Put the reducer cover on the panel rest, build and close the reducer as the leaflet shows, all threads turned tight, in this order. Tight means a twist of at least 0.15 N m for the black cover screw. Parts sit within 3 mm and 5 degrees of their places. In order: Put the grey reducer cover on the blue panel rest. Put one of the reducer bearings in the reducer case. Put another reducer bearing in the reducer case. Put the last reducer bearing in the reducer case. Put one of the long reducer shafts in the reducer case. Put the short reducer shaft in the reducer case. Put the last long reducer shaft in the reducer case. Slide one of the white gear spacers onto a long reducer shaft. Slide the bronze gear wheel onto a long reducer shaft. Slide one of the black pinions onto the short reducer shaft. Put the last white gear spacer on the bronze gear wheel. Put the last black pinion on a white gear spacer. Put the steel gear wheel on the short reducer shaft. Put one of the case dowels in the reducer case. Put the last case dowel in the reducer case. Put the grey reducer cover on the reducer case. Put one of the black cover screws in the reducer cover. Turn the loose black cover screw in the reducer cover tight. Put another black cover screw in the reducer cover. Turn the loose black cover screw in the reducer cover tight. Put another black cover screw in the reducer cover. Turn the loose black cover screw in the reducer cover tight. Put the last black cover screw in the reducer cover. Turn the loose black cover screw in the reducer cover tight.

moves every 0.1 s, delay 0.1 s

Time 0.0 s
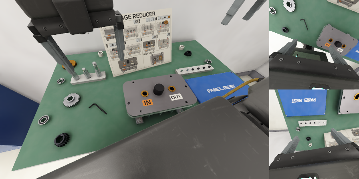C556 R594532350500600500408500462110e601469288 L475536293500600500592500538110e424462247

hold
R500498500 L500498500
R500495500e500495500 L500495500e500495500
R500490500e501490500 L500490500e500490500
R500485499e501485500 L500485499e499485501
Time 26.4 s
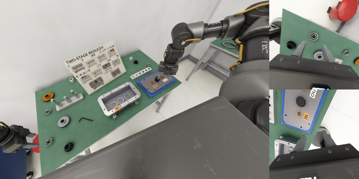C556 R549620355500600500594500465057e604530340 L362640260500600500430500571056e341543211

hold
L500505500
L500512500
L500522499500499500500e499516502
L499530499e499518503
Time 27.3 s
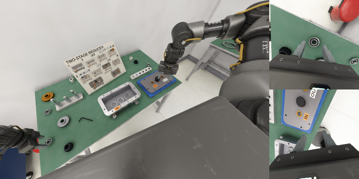C556 R549620355500600500594500465057e604530340 L362657260500600500429500571056e341551214

L500516500
L500510499
hold
hold
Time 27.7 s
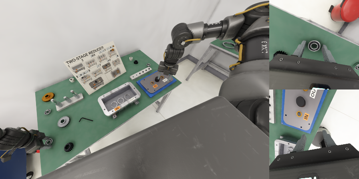C556 R549621355500600500594500465057e604530340 L362664260500600500429500571056e342556216

hold
hold
L500500500500500500460
L500500500500500500460
L500500500500500500460
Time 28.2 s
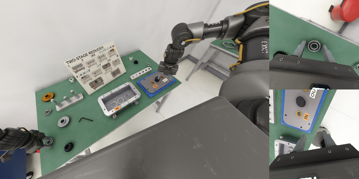C556 R549621355500600500594500465057e604530340 L362663260500600500429500571051e342557216

L500500500500500500460
L500500500500500500490
L500500500500500500490
L500500500500500500490
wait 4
L500497500
L500493500
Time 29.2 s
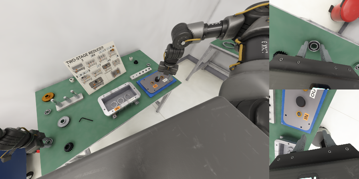C556 R549621355500600500594500465057e604530340 L362663260500600500429500571041e342557216

L501486500
L502481501
L507477505
L514475510
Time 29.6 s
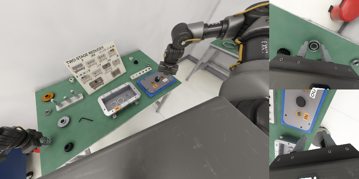C556 R549621355500600500594500465057e604530340 L363657260500600501429500571041e342554214

L524476516
L532478522
L541482529e505492546
Re499500500 L549486533e512492559
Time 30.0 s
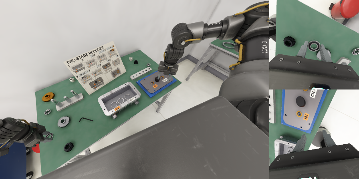C556 R549621355500600500594500465057e604530340 L371649266500600501429499571041e342551221

L553488535e517493566
Re499499500 L555488537e523494567
L555489537e530494566
L555489536e535494564
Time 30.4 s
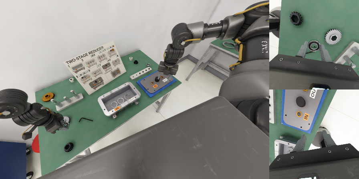C556 R549621355500600500594500465057e604530340 L395643282500600500429500571041e349548247

L554488536e537494558
L554488536e541492554
L555489537e548483553
L554489537e551480548
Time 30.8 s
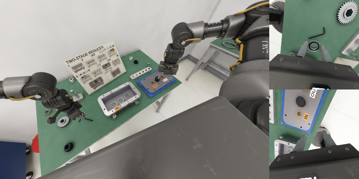C556 R549620355500600500594500465057e604529340 L417638297500600500429500571041e364545272

L554488537e550486541
L554489536e549493535
L551489534e550494530
L547489532e548494525
